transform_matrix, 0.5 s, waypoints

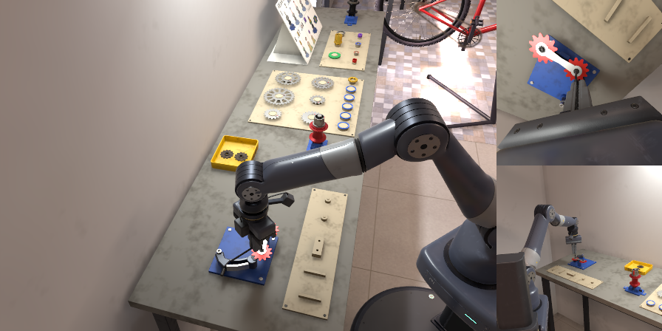R 551 -289 100, 0 0 -100, -8 100 0, 3. Base. Camera 838 255 929, -34 -66 -67, -87 49 -4
matrix: -0.997 -0.078 -0.001 0.551 -0.078 0.997 -0.004 -0.289 0.001 -0.004 -1.000 0.100; gripper: 0.003
base: 0.000 0.000 0.000

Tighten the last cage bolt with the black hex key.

matrix: -0.978 0.209 -0.007 0.550 0.209 0.978 -0.014 -0.295 0.004 -0.015 -1.000 0.100; gripper: 0.000
base: 0.000 -0.001 0.000
